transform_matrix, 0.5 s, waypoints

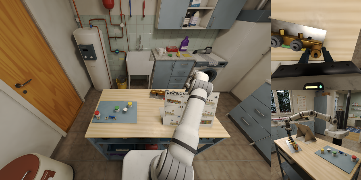R 682 -395 101, 1 0 -100, 5 -100 0, 41. Base. Head 0 42. Camera 7 150 753, 74 0 -67, 0 -100 0
matrix: 0.999 0.052 0.008 0.682 0.052 -0.999 0.002 -0.395 0.008 -0.001 -1.000 0.101; gripper: 0.041
base: 0.000 0.000 0.000
head: 0.001 0.734

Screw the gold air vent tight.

matrix: 0.483 0.876 0.006 0.682 0.876 -0.483 0.004 -0.395 0.006 0.004 -1.000 0.101
